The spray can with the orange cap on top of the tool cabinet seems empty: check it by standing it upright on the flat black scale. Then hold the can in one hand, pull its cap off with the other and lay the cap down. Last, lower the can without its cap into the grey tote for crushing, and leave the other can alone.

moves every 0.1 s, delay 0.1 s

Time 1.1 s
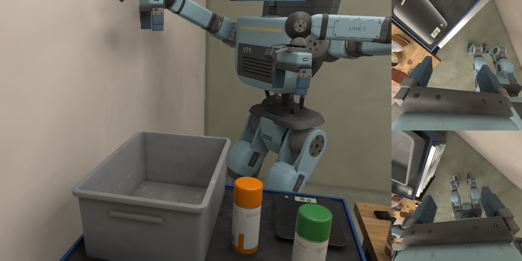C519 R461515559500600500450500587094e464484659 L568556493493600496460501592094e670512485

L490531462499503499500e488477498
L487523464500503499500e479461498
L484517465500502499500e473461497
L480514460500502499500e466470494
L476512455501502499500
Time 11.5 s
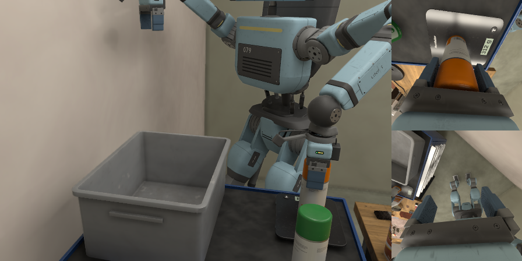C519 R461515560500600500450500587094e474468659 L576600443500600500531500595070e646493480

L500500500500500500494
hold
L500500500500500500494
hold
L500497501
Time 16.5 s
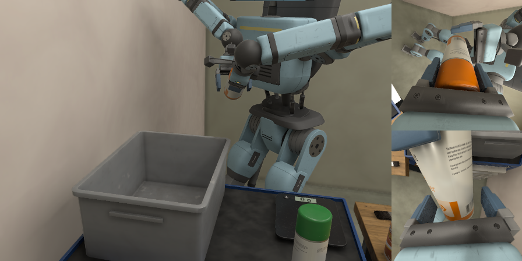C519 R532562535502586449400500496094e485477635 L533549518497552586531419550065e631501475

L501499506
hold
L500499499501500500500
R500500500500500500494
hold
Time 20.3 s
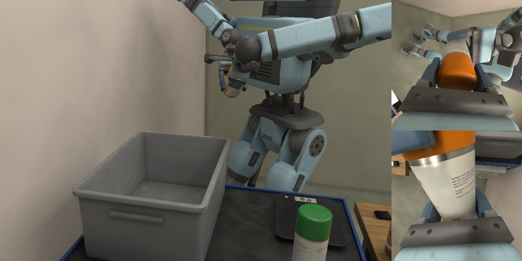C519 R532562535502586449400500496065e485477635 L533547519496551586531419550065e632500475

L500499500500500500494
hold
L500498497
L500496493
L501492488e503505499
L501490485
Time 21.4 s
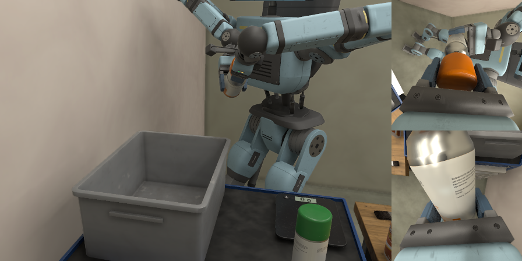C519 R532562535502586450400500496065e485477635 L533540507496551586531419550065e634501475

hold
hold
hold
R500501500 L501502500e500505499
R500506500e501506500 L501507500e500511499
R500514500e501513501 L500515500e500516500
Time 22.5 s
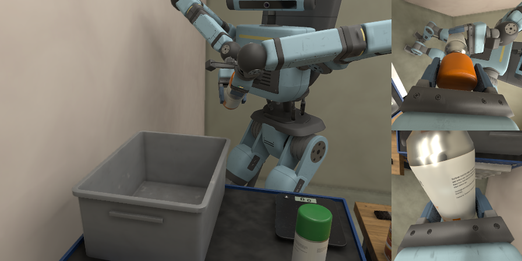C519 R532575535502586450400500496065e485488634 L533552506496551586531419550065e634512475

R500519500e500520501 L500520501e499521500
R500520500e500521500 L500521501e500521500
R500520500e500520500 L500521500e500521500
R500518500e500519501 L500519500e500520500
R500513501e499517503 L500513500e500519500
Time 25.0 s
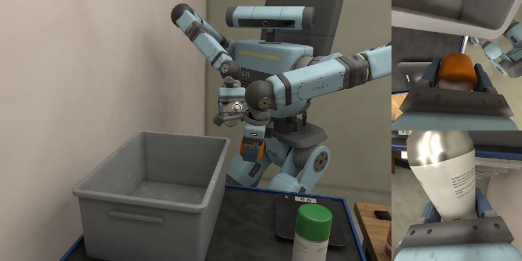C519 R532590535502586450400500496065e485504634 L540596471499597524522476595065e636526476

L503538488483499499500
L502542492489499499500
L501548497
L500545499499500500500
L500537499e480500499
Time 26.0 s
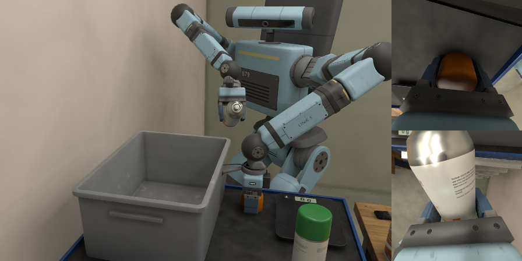C519 R532590535502586449400500496065e485504634 L541633466500600500520500598065e622529474

L500501500
L500501500500500500529
hold
hold
hold
hold
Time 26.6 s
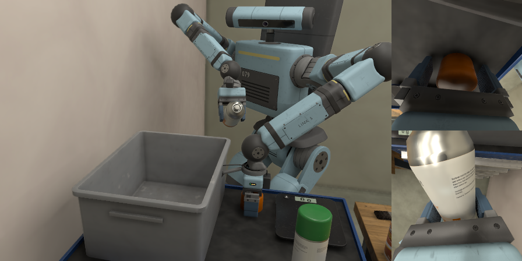C519 R532590535502586450400500496065e485504634 L541633465500600500520500598094e622529474

hold
L500498500
L500492500
L500484500
L501469503
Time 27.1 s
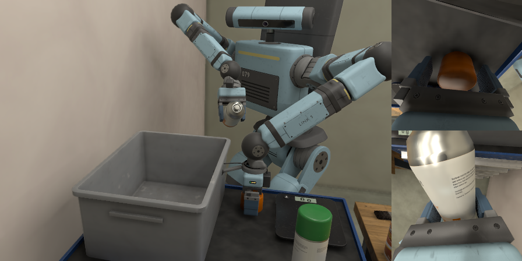C519 R532590535502586450400500496065e485504634 L541631465500600500520500598094e623529474

L503458508
L508456519
L511460528501500500500
L507466528508501501500
L501470523515501501500
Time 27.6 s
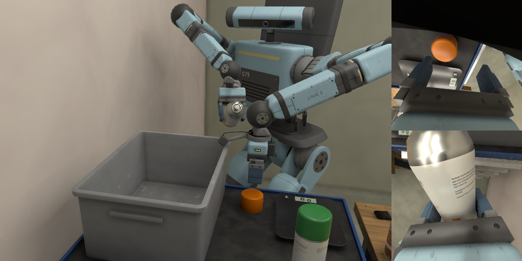C519 R532590535502586449400500496065e485504634 L544609475499600502520498598094e635523477

L497470520518501501500
L495466521519502501500
L493462522519502501500
L491460521519501502500
L490463520519501502500
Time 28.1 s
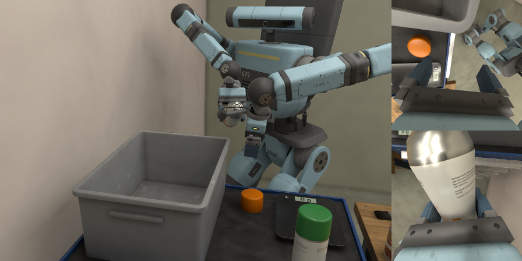C519 R532590535502586450400500496065e485504634 L542590486498594535523466591094e640524478

L491466518519502501500
L492470519519502501500
L491474521519501502500
L491479523519501502500
L492484525519502502500
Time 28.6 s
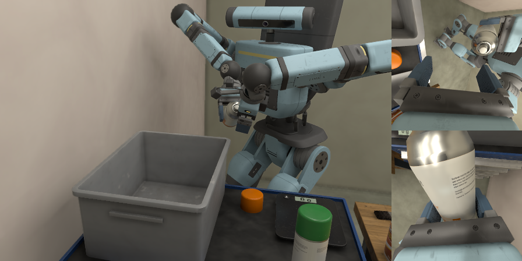C519 R532590535502586450400500496065e485504634 L537573498496575566527437573094e638523478

L492490526518502502500
L493495525517501501500
L495499520513500501500e495511496
L497501513508500501500e498513496
L499501506e499507498
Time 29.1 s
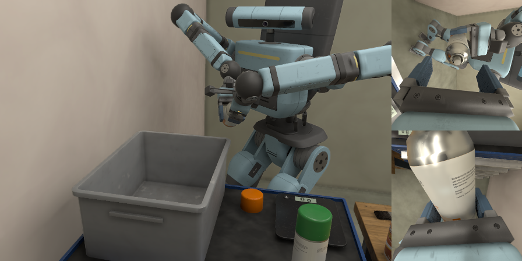C519 R532590535502586450400500496065e485504634 L533570510496552585530419551094e634527476

Le500503499
hold
hold
L500502504500500500494
L500505508
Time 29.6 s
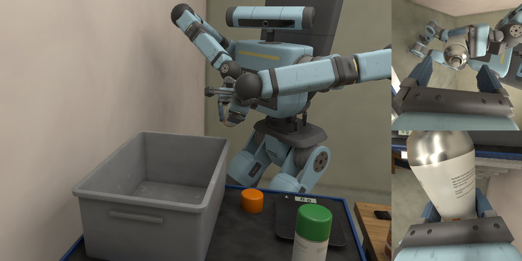C519 R532590535502586450400500496065e485504634 L533570511496551586530419550094e633529475

L499509514
L499511519
L499512521
L499512521
L500509516
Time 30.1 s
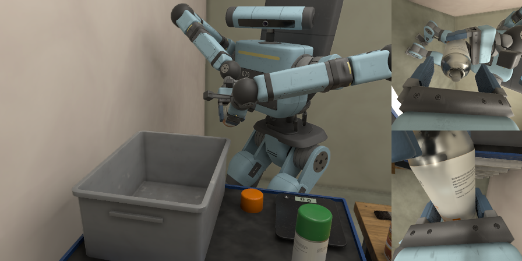C519 R532590535502586450400500496065e485504634 L533575520496551586530419549088e632529475

L500506510
L500503505
hold
hold
L500500500500500500494
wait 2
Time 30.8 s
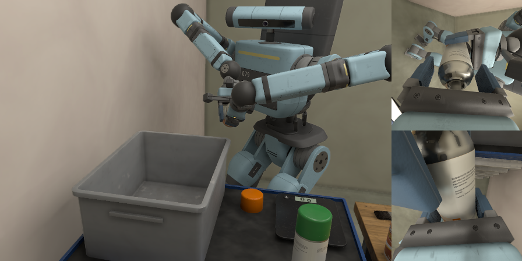C519 R532590535502586450400500496065e485504634 L533578524496551586530419550088e631529475

L500500500500500500494
hold
L500499500500500500494
hold
L500500500500500500494
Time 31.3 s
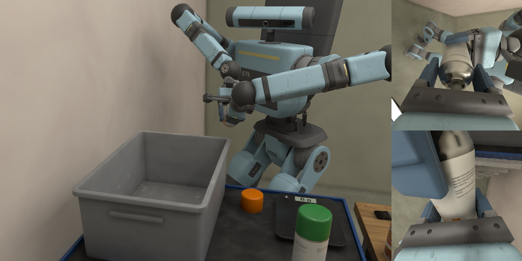C519 R532590535502586450400500496065e485504634 L533578524496551586530419549070e631529475

hold
L501500501500500500494
hold
L500499501500501500494
hold
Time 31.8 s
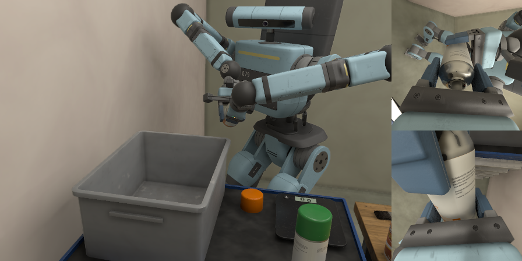C519 R532590535502586449400500496065e485504634 L533578524496551586530419550065e631529475

hold
hold
R500500500500500500529
hold
hold
hold
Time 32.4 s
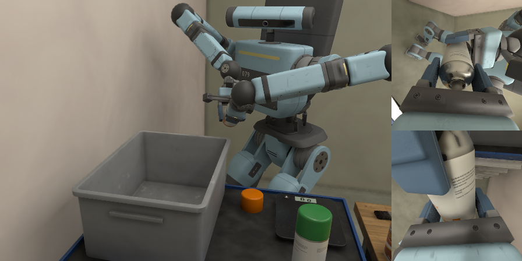C519 R532590535502586449400500496080e485504634 L533578524497551586531419550065e631529475

hold
hold
L501500496
L501500489
L501500476
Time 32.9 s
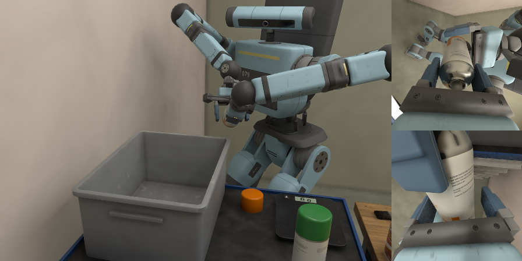C519 R532590535502586449400500496094e485504634 L533578523497551586531419550065e631529475

L500500462
L497495457498499500500
L492485462492499499500
L487475472486499499500
L482467480483499499500
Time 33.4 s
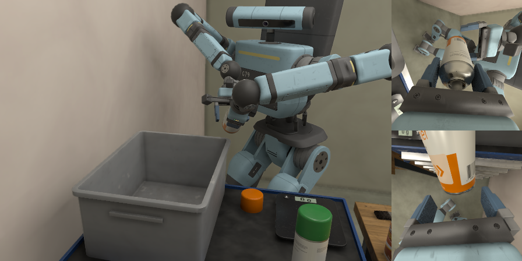C519 R532590535502586449400500496094e485504635 L531574503497558581530423557065e630528475

R500499501 L479465484482498498500
L478466484482498498500
L476470482482498499500
L474475480481498499500
L472480479481499498500
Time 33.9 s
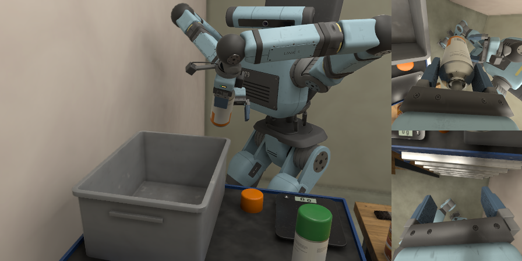C519 R532590535502586449400500496094e485504634 L519557493496583556526447581065e621513480

L470485478482499498500
L467491476482498499500e466492509
L465496474481498499500e464497508
L465502473481499499500
L467506475482499499500
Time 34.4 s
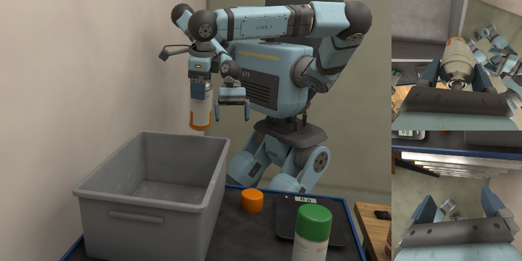C519 R532590535502586449400500496094e485504635 L501552480498597523522478595065e603504487

L471514479484499499500
L475525482487499499500
L482537486492499499500e480519496
L491548493e490527489
L497554497
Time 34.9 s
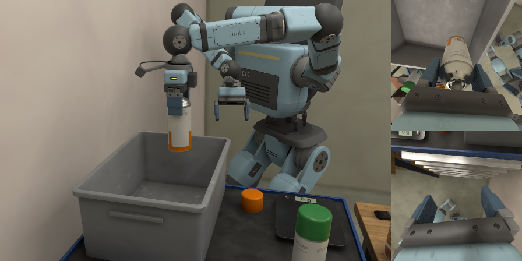C519 R532590535502586449400500496094e485504634 L488565470500600500520500598065e586506490

L500555500
L501553501
L501552501
L500546500
L500536500
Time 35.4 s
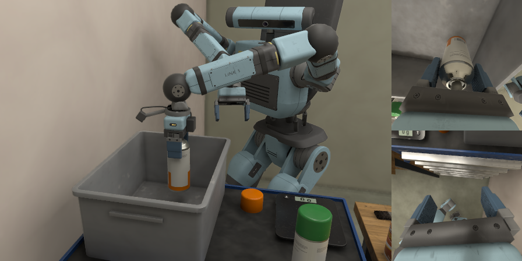C519 R532590535502586449400500496094e485504635 L488595470500600500520500598065e582519486

L501524500
L501516501
L500509501
hold
hold
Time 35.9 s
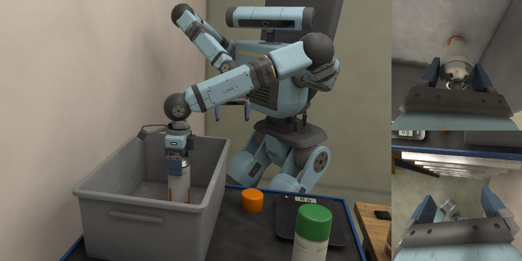C519 R532590535502586449400500496094e485504635 L488606470500600500520500598065e580524484

L500502500
hold
L500503500500500500529
hold
hold
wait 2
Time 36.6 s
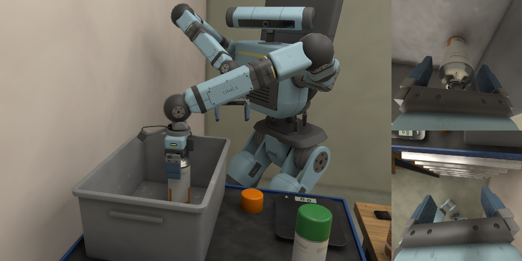C519 R532590535502586449400500496094e485504635 L488607470500600501520499598094e580525484

hold
L500496500
L500490500
L500479500
L500466500
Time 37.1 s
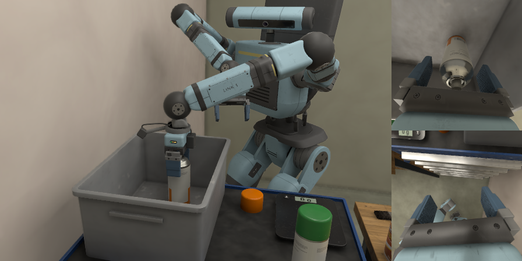C519 R532590535502586449400500496094e485504635 L488604470500600500520499598094e580524485

L502455502
L506452505
L511454508
L515459512
L515468512
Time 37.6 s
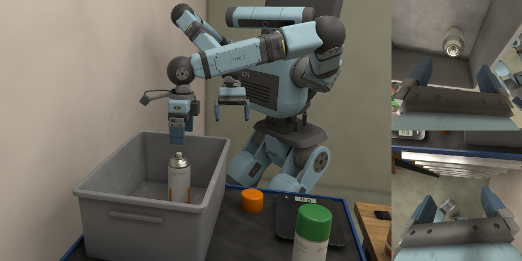C519 R532590535502586449400500496094e485504635 L491579472500600500520500598094e587514486

L512479510
L506490506
L502497502
hold
hold
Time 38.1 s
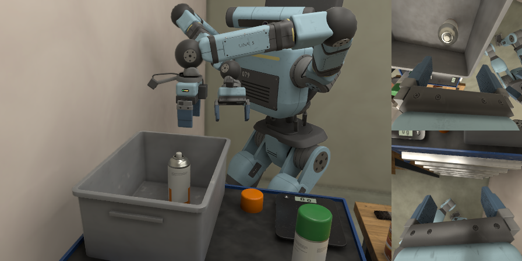C519 R532590535502586449400500496094e485504635 L495571476500600500520500598094e593508487

hold
L500500500
hold
hold
hold
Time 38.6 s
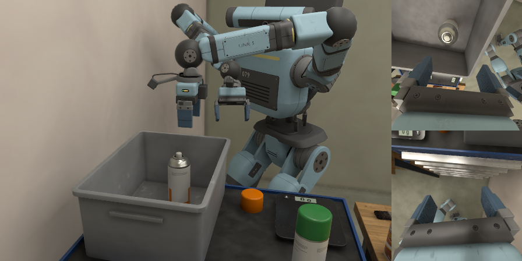C519 R532590535502586449400500496094e485504635 L495571476500600500520500598094e593508487

hold
hold
hold
hold
hold
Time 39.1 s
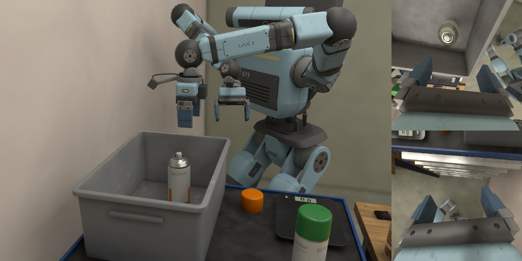C519 R532590535502586449400500496094e485504635 L495571476500600500520500598094e593508487

done
